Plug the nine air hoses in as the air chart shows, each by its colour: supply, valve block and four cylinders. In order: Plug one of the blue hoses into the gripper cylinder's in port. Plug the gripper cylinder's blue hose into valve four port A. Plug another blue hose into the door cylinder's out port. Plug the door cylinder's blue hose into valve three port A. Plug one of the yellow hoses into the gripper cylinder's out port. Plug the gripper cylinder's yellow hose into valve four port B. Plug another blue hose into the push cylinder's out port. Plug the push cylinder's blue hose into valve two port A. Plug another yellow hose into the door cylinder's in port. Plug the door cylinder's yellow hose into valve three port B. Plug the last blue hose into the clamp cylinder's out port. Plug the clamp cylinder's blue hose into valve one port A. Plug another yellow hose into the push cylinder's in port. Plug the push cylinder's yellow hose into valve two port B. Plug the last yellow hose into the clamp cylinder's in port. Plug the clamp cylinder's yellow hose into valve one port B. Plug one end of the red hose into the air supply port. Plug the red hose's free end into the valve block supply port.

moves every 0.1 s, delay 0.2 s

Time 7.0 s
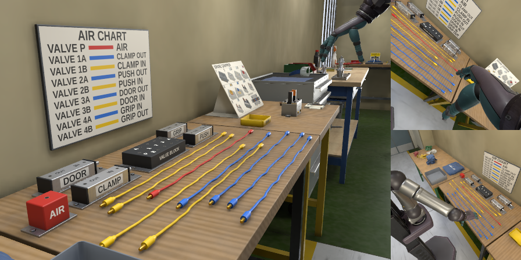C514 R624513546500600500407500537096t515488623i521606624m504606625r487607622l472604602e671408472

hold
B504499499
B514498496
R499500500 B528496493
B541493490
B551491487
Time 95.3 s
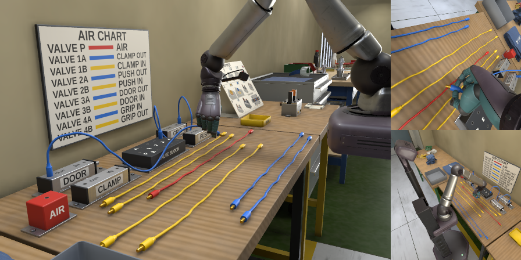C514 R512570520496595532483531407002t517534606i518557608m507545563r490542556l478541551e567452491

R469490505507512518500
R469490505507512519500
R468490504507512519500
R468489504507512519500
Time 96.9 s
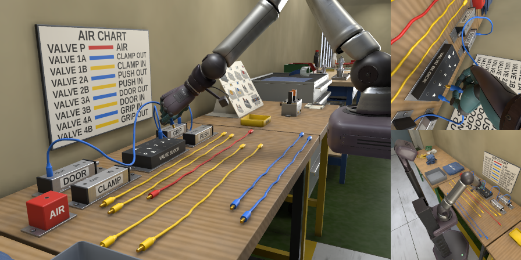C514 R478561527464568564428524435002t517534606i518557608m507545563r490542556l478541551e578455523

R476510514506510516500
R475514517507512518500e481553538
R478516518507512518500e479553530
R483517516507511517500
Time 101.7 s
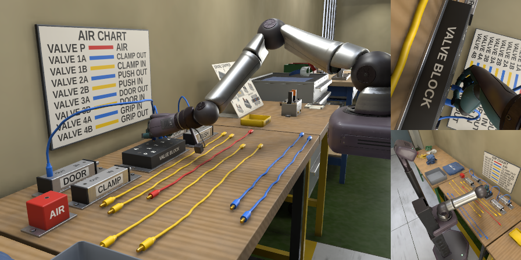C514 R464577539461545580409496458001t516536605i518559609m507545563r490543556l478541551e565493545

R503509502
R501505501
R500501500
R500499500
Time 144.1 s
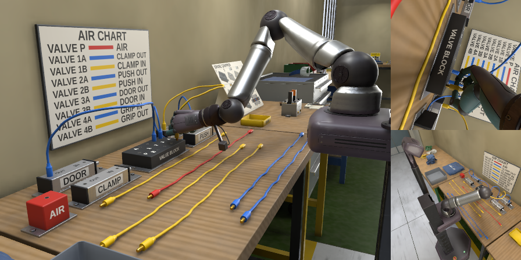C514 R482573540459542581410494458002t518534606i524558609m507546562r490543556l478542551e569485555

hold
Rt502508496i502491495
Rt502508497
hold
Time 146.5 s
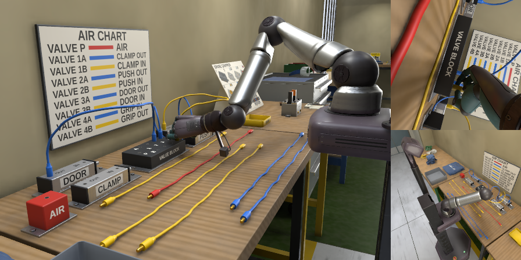C514 R483578540459542581410492458000t513537604i518559609m507546563r490543556l478542551e568490557

R500498499
Rt507522486i506475482m500500499
hold
hold
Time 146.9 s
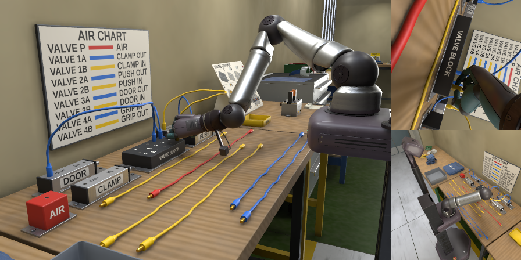C514 R483577540459542581410493458001t514536605i519558609m507546563r490543556l478542551e568489556

Rt507525483i506474479
hold
hold
hold
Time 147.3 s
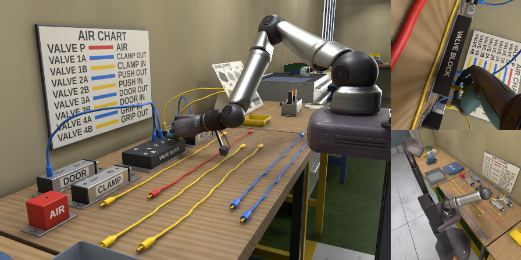C514 R483577540459542581410493458001t514536605i519558609m507546562r490543556l478542551e568489556

R501498499
R501497499
R501496499
hold
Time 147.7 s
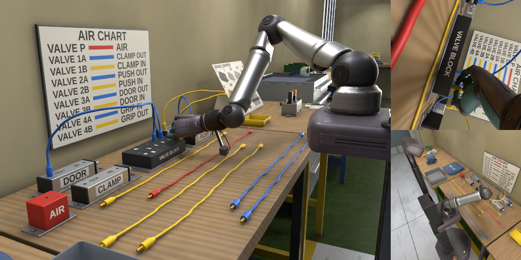C514 R483577540459542581410493458001t515536605i519558609m507546562r490543556l478542551e568489556

hold
hold
hold
hold
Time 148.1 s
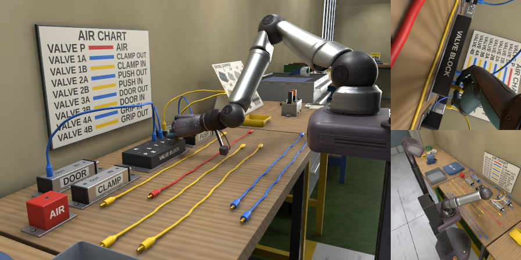C514 R483577540459542581410493458001t515536605i519558609m507546562r490543556l478542551e568488556

hold
hold
R501499500500500500500
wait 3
R501499500500500500500
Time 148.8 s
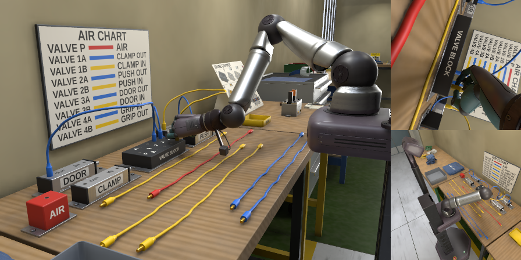C514 R483577540459541581410493458001t515536605i519558609m507546562r490543556l478542551e568489556

hold
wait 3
Rt505519489i504479485m500499503r500499502l500499501
Rt503505497i501494494m500498507r500499504l500499503
Rt502493501i498507499m500499507r500497507l501497506
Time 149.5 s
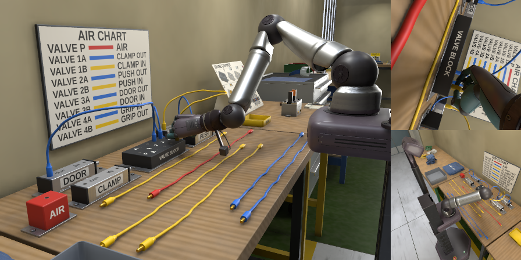C514 R483577540459541581410493458001t515536605i519558609m507545562r490543556l478542551e568489556

Rt502490502i498510499m500499508r500499505l501499505
Rt502490502i499510500m499500506
Rt501495501i500505500r500500503l500500502
Rt500499500i500501500r500500503
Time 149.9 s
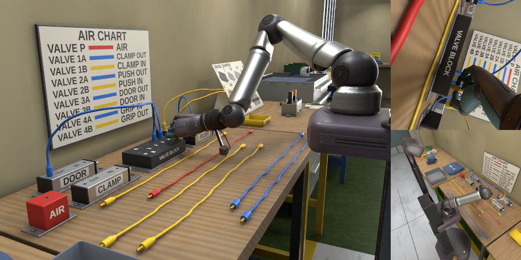C514 R483577540459541581410493458009t517530606i518564607m507544570r490540562l479539556e568488556

Rt500501500i500499500l500500502
Rr500500503l500500502
R501499499i500499500m501500501
R505494491499500500500
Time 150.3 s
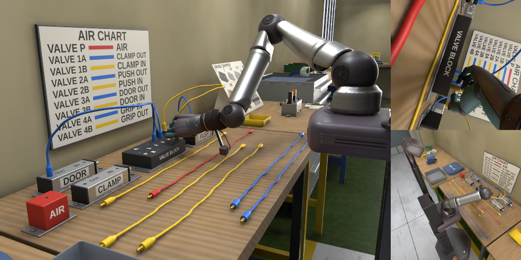C514 R483577540459541581410493458016t517525607i517569608m506544574r490541565l479539558e568488556

R511487482499500499500r499499501
R516478475499496495500
R518471475500492491500r500500499e518457486
R519467479501488487500m499500500e529445480
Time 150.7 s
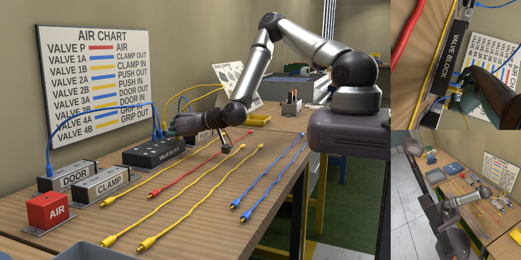C514 R485574536459543581410494458015t518526607i517568608m507543575r490540567l478539560e568487555

R519467482501486484500e536438473
R519467485501485482500e541434463
R520467487500485482500e544435455
R524469491500485482500e547440449
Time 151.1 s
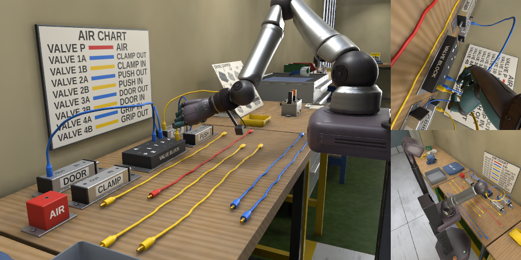C514 R491564529455549575417508445014t518526607i517568608m506543575r490540566l478539560e576469548

R528472497500485482500e548448445
R532478504500484482500
R534482510500484482500
R535487515500485481500
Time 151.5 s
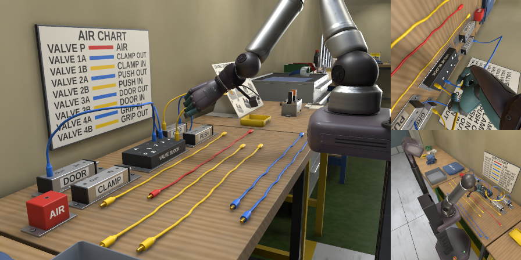C514 R501553526453559566435527429014t518526607i517568608m506543575r490540566l478539560e596444527

R536489518501485481500
R535491520501485482500
R534492522501485482500
R532493525500485482500
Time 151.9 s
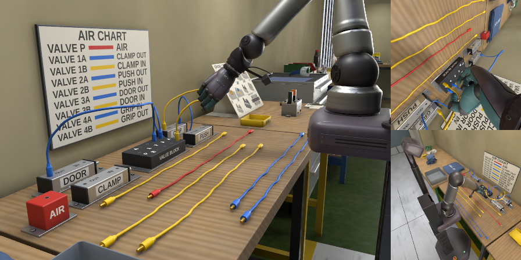C514 R512549530456568558454539420014t518526607i517568608m506543575r490540566l478539560e605439516

R530494528500485481500
R527495531501485482500
R525497533501485482500
R523498535501485482500
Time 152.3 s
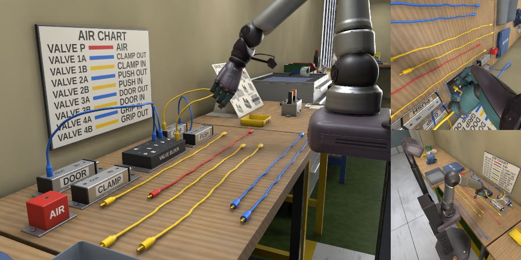C514 R523547537461577551479546414014t518526607i517568608m506543575r490540566l478539560e609437511

R522499536501485481500
R521500536501485481500
R521500536501485481500
R521500535501485482500
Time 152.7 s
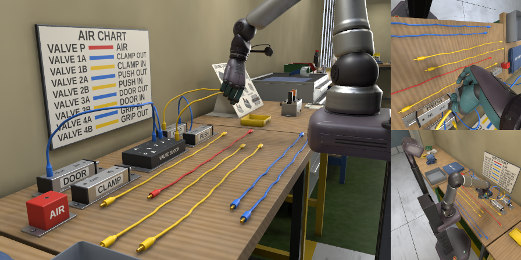C514 R531547549469584545506549413014t518526607i517568608m506543575r490540566l478539560e607439517

R520500535502485482500
R520502535502485482500
R520503534501484481500
R521507533501484481500
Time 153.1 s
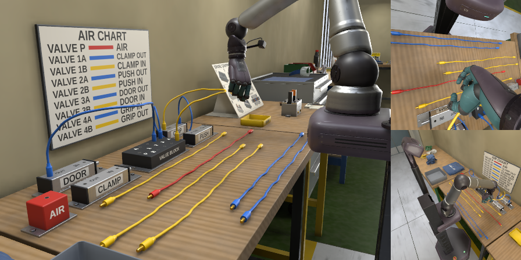C514 R540547562482590540536544418014t518526607i517568608m506543575r490540566l478539560e602444527

R521510531501485482500
R521516529502485482500
R521519526502485482500
R520523524502484482500
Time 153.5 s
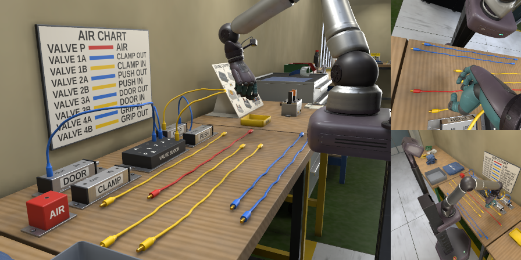C514 R547549572493592538557535426014t518526607i517568608m506543575r490540566l478539560e598448533

R520525522501484482500
R519527520501484482500
R519527519501485482500
R518525518502486483500
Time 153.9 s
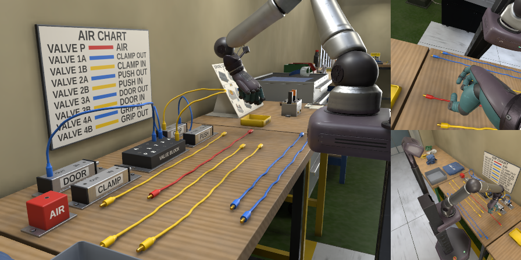C514 R554557581506592539577521439014t518526607i517568608m506543575r490540566l478539560e592454540

R517523516501487485500
R513518512501489488500
R510513508501492491500
R506507505
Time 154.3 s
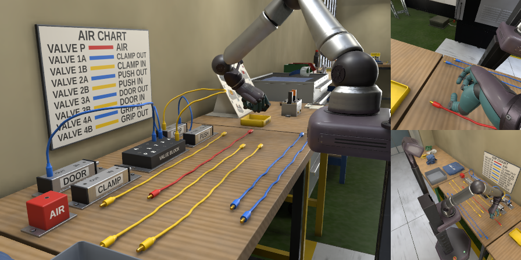C514 R561566587517589542589505454014t518526607i517568608m506543575r490540566l478539560e585461546

hold
hold
hold
R500499499500500500500
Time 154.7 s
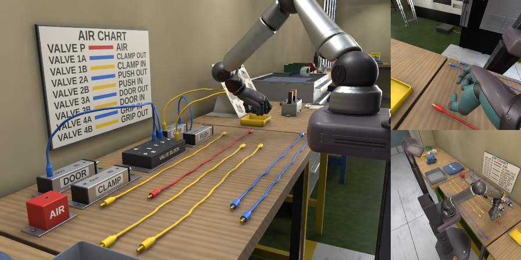C514 R563569589520588544591500459014t518526607i517568608m506543575r490540566l478539560e582464547

B493498500
B481493500
B466487501
B455483501
B448481501
